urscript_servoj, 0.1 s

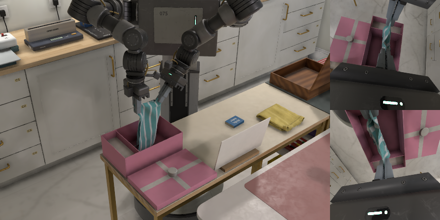R joints 114 15 -119 98 -65 19 41, 533 -136 226, 0 0 -100, 75 66 0, 3. L joints 117 2 -124 126 -31 -34 -27, 462 -54 236, 44 -51 -74, -75 -66 0, 2. Torso joints 771. Base. Camera 1828 83 1053, -84 -7 -54, -8 100 -1
servoj([1.9814, 0.2590, -2.0719, 1.7190, -1.1326, 0.3355, 0.7175]) # right
rq_move(249) # right
servoj([2.0487, 0.0391, -2.1711, 2.1969, -0.5340, -0.5864, -0.4631]) # left
rq_move(250) # left
set_torso([0.771])
set_base([0.000, 0.000, 0.0000])

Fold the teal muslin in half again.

servoj([1.9619, 0.2190, -2.0779, 1.6458, -1.1297, 0.3478, 0.6915]) # right
rq_move(243) # right
servoj([2.0232, 0.0903, -2.1857, 2.1767, -0.5061, -0.5691, -0.5433]) # left
rq_move(244) # left
set_base([0.000, 0.000, -0.0005])
